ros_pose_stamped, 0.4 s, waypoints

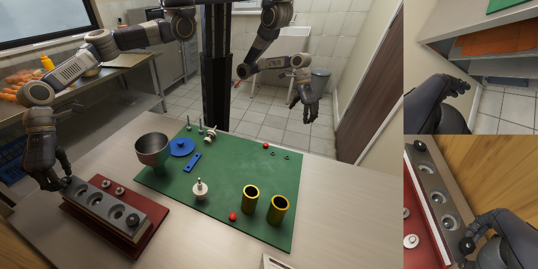R 473 -657 920, 1 0 -100, 99 -12 0, 32, tips 15 24 124, 24 71 126, 6 70 125, -10 40 65, -21 39 58. L 302 269 832, -9 0 -100, -100 0 9, 96, tips 15 12 123, 21 -106 124, 4 -106 125, -13 -107 122, -28 -104 102. Base. Camera 898 -341 1321, -76 17 -63, 26 96 -6
right_pose: {position: {x: 0.4730, y: -0.6574, z: 0.9197}, orientation: {x: 0.747, y: 0.665, z: 0.003, w: 0.000}}
right_gripper: {position: 0.0318}
right_thumb: {thumb_x: 0.0151, thumb_y: 0.0237, thumb_z: 0.1241}
right_index: {index_x: 0.0241, index_y: 0.0711, index_z: 0.1255}
right_middle: {middle_x: 0.0060, middle_y: 0.0699, middle_z: 0.1253}
right_ring: {ring_x: -0.0101, ring_y: 0.0402, ring_z: 0.0649}
right_little: {little_x: -0.0213, little_y: 0.0390, little_z: 0.0582}
left_pose: {position: {x: 0.3022, y: 0.2692, z: 0.8325}, orientation: {x: 0.705, y: -0.707, z: -0.032, w: 0.031}}
left_gripper: {position: 0.0960}
left_thumb: {thumb_x: 0.0151, thumb_y: 0.0120, thumb_z: 0.1231}
left_index: {index_x: 0.0211, index_y: -0.1057, index_z: 0.1242}
left_middle: {middle_x: 0.0040, middle_y: -0.1062, middle_z: 0.1253}
left_ring: {ring_x: -0.0125, ring_y: -0.1069, ring_z: 0.1215}
left_little: {little_x: -0.0281, little_y: -0.1044, little_z: 0.1022}
base: {forward: 0.0000, left: 0.0000, turn_left: 0.000}

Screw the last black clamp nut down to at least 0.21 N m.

right_pose: {position: {x: 0.4734, y: -0.6578, z: 0.9195}, orientation: {x: 0.593, y: 0.805, z: 0.000, w: -0.001}}
right_gripper: {position: 0.0254}
right_thumb: {thumb_x: 0.0151, thumb_y: 0.0294, thumb_z: 0.1241}
right_index: {index_x: 0.0240, index_y: 0.0706, index_z: 0.1254}
right_middle: {middle_x: 0.0064, middle_y: 0.0692, middle_z: 0.1252}
right_ring: {ring_x: -0.0101, ring_y: 0.0403, ring_z: 0.0652}
right_little: {little_x: -0.0213, little_y: 0.0389, little_z: 0.0592}
left_pose: {position: {x: 0.3025, y: 0.2690, z: 0.8326}, orientation: {x: 0.705, y: -0.707, z: -0.032, w: 0.031}}
